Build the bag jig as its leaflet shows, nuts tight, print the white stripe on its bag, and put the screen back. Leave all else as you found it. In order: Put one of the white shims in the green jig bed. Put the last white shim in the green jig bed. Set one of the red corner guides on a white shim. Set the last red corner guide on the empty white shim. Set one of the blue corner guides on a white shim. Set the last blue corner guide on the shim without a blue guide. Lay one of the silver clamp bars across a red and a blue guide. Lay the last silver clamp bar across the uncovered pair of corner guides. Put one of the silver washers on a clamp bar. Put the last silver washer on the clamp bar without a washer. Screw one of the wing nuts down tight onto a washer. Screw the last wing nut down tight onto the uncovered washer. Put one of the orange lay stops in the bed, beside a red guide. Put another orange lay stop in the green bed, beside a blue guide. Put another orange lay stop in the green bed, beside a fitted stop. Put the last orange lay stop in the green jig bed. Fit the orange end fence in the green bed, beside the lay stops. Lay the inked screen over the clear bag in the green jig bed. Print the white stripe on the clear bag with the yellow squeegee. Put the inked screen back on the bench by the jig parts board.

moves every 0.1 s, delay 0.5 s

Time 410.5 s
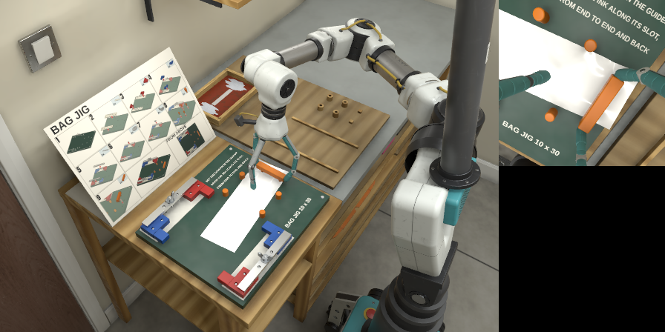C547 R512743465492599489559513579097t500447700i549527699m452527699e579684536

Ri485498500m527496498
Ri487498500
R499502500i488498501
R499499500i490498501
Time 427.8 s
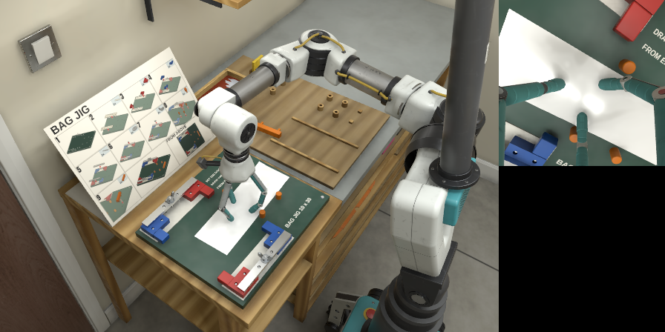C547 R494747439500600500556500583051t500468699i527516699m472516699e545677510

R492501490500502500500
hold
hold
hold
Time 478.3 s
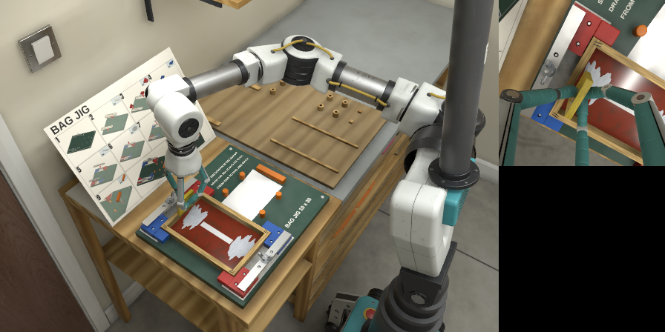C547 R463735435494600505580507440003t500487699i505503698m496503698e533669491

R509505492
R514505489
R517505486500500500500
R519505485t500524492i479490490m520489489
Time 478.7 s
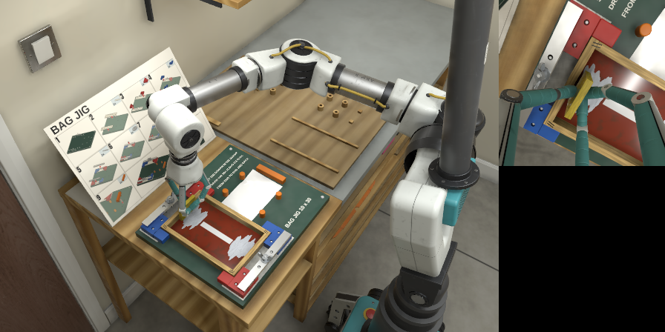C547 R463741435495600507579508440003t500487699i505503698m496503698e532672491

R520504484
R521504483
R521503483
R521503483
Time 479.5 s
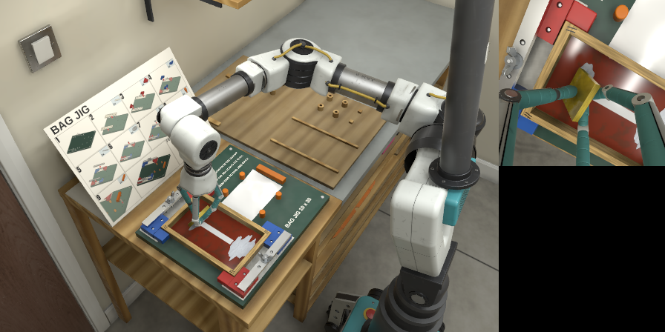C547 R472742428493599508579510440004t500487698i505504698m497504698e533671492

R521503483
R521504483
R521504483
R521504483
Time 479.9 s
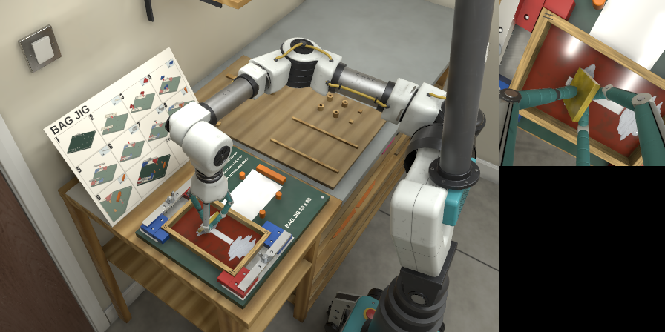C547 R477742425493599508579510440004t500487698i505504698m497504698e533671492

R521503483
R521504483
R521504484
R521504484
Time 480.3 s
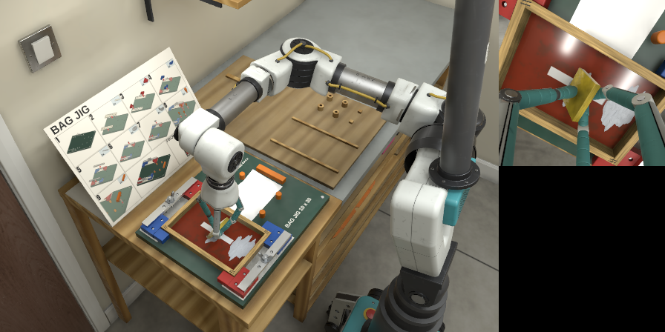C547 R484742420493599508579510440004t500487698i505504698m497504698e532670491

R520504485
R517504487
R514503490
R507500494499500497500
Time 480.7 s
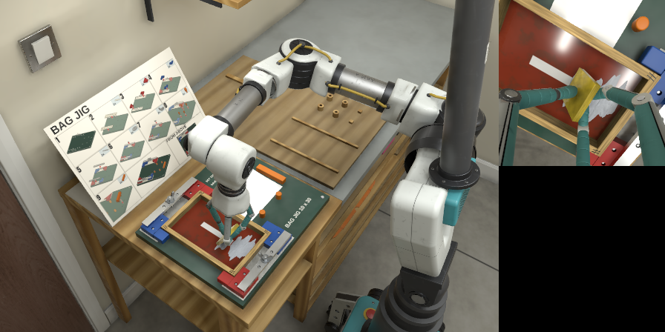C547 R490742415493599508579510440004t500487698i505504698m497504698e532670490

R501496498
R496489502497500496500
R496482502496500495500
R501479499495500494500
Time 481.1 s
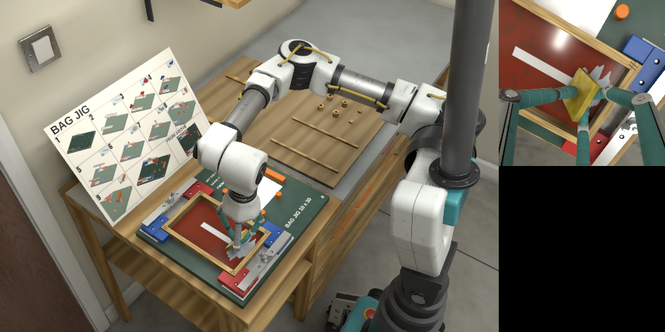C547 R495742411493599508579510440004t500487698i505504698m497504698e531670488

R507482494495500493500
R512490490496500494500
R514497488496500494500
R511500491
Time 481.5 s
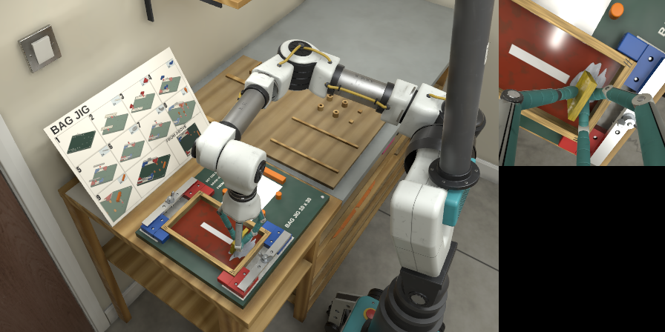C547 R495739411497600505579506439003t500489698i504505698m497505698e531670489

hold
R502499498
hold
hold
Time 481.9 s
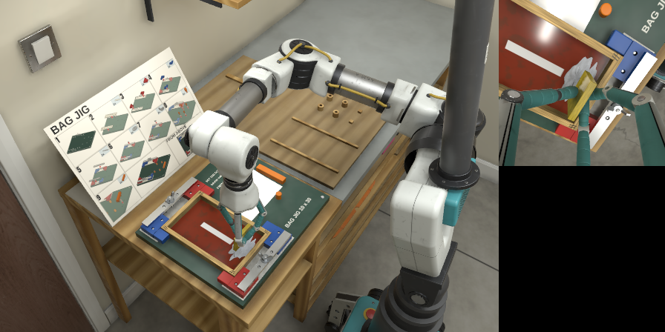C547 R498734409504600501579497439003t500489698i504505698m497505698e532670489

hold
hold
R500501500
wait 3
R499503500498500498500
R498507501496499495500
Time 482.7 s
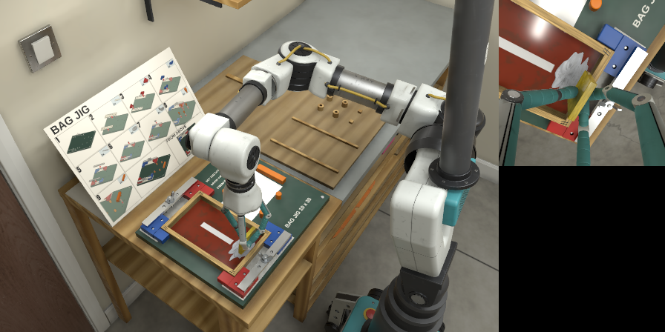C547 R500735407506600499579494439003t500489698i504505698m497505698e531671489

R497512502495499493500
R498514501495499492500
R499513500496499494500
R499512500498500497500
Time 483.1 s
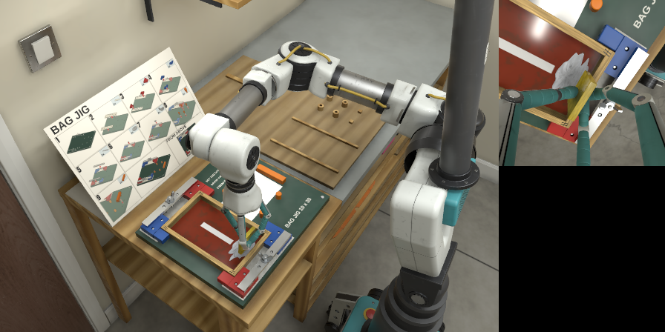C547 R500735408506600499579494439003t500489698i504505698m497505698e531671489

R496509502
R492507505
R487506509
R483506512
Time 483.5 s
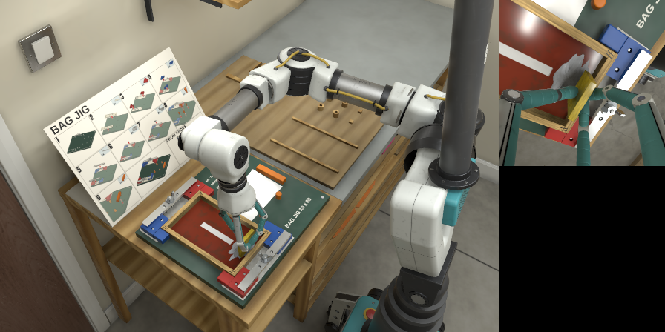C547 R500740408515599493579483441003t500489698i504505698m497505698e531678491

R481505513
R480504514m520482489
R479504515i480483489
R479503515
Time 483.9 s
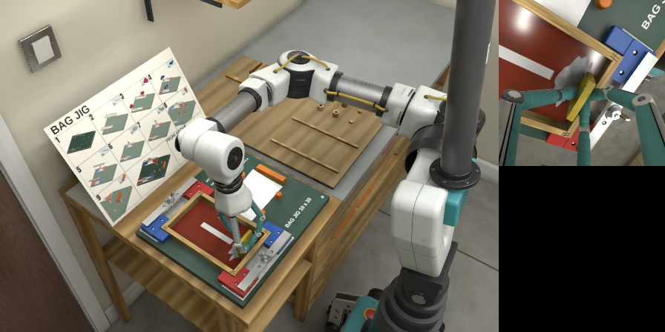C547 R498741410516598492579482441004t500490698i504507698m497507698e532679492

R479503516
R479503515
R479503515
R480503515
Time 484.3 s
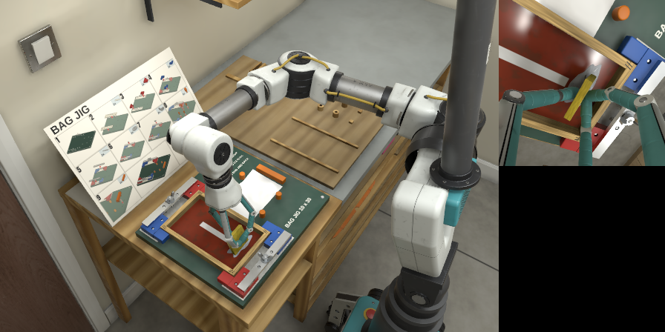C547 R492742414517598491579481441006t500491698i504509698m497509698e532680492

R480503515
R480503515
R480503515
R480503515
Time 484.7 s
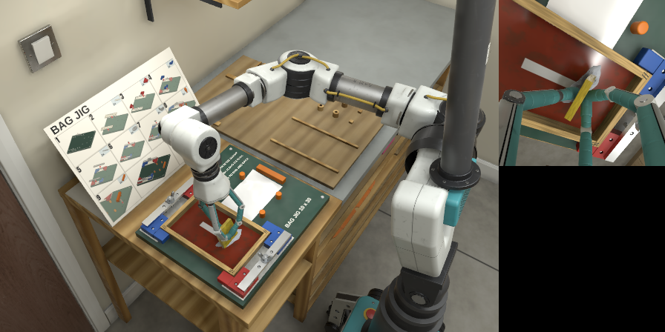C547 R486742418517598491579481441006t500491698i504509698m497509698e532679492

R480503515
R479503515
R479503515
R480503515
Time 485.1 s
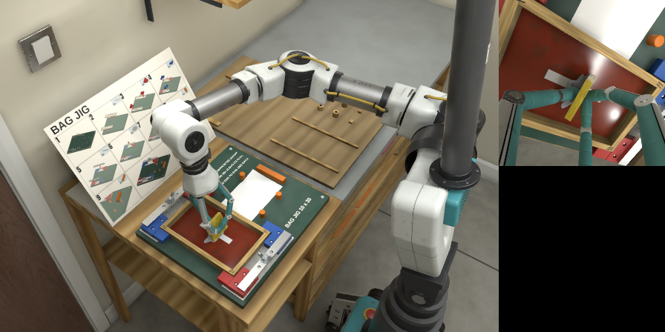C547 R479742423517598491579481441006t500491698i504509698m497509698e531679491

R481503514
R482503513
R484503511
R487502509
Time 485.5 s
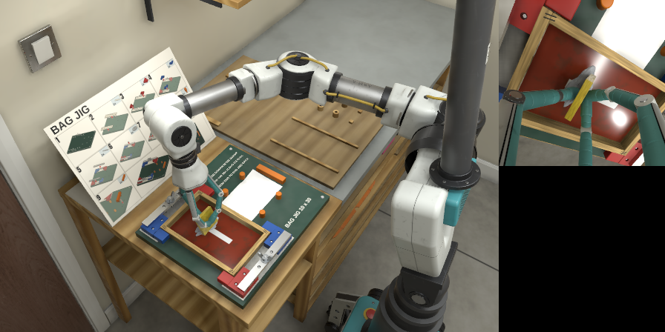C547 R473742428517598491579481441006t500491698i504509698m497509698e531678489

R494500504
R500496500502500502500
R504489496503500503500
R506483495503500504500
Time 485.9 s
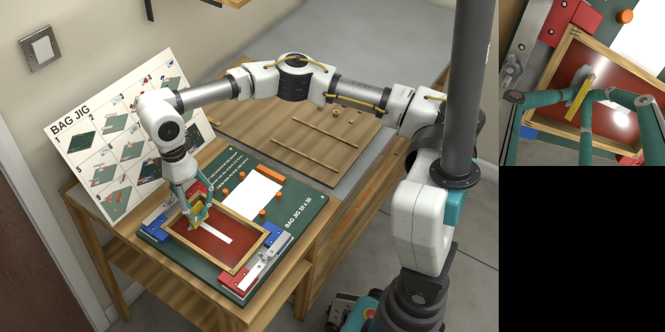C547 R467742432517598491579481441006t500491698i504509698m497509698e530678487

R506478495503500505500i480484489
R505479496503500504500
R503484497502500503500
hold
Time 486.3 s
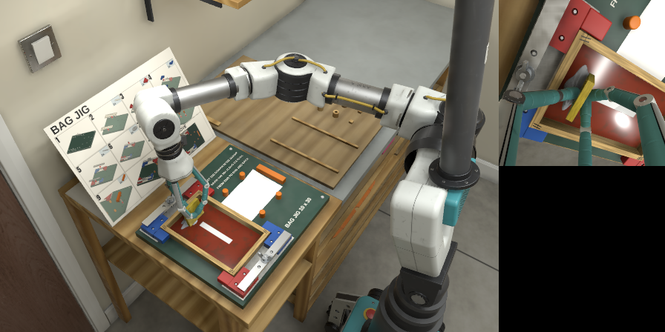C547 R466741433515599492579483441004t500491698i505507698m497507698e530677487

hold
hold
R503498508501500500500
R507496520502500501500
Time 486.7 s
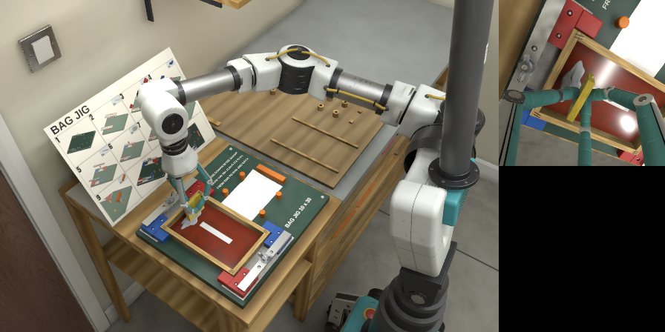C547 R467734433510599496580489441004t500491698i505507698m497507698e531672489

R514496540503500503500
R519497555503500504500
R523498566503501505500
R524499571504501505500
R525499573504500505500
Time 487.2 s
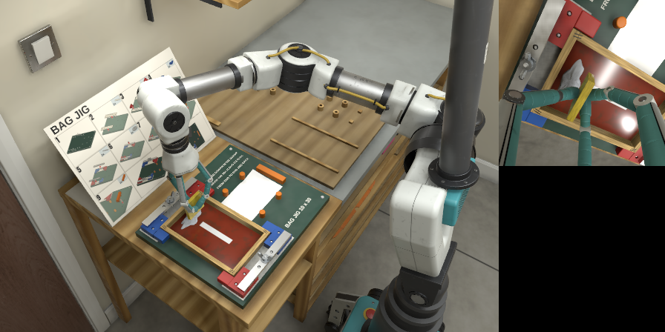C547 R468733434510599496580490441004t500491698i505507698m497507698e532672491

R525499572504500505500
R524499572504500505500
R524499572505501505500
R523499573505500504500
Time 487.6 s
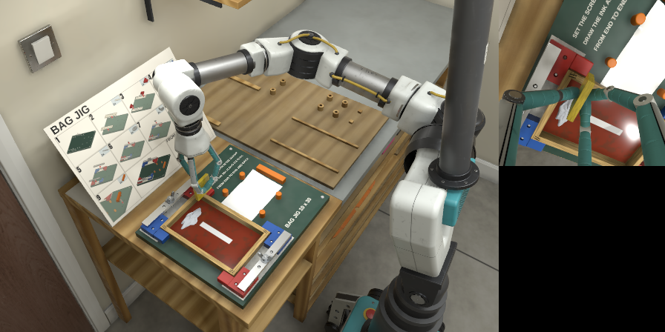C547 R473733453505600500580496440004t500491698i505507698m497507698e543671508

R523499573504500504500
R523498573504500504500e550501528
R522498573504501504500
R522498573504501505500
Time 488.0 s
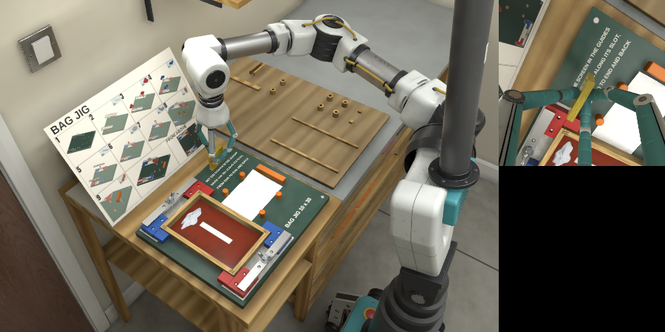C547 R481733479498600504580504440004t500491698i505507698m497507698e560671524

R521499572504500505500
R521499573504500505500
R520498573504500504500
R520498574504501504500
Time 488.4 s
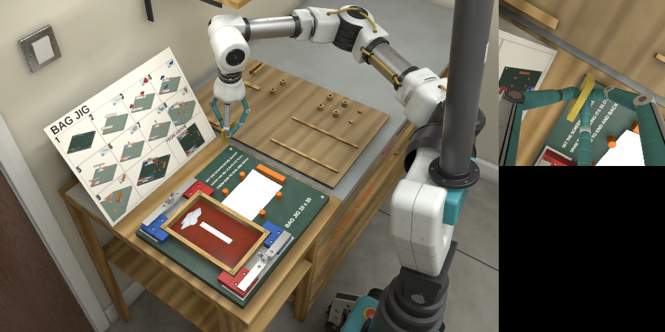C547 R489733505493599509579511440004t500491698i505507698m497507698e578671534

R519499574504501504500
R520499574504501504500e531504506
R520498573504500505500e528503505
R520498573504500505500
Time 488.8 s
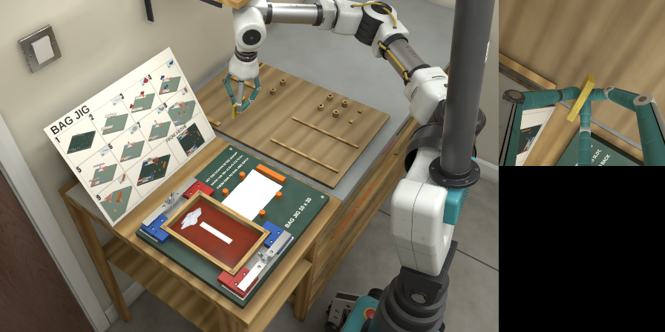C547 R495733528488598512578517440004t500491698i505507698m497507698e590673539

R520498573504500505500
R519499572504501504500
R518501568504501504500
R513509549
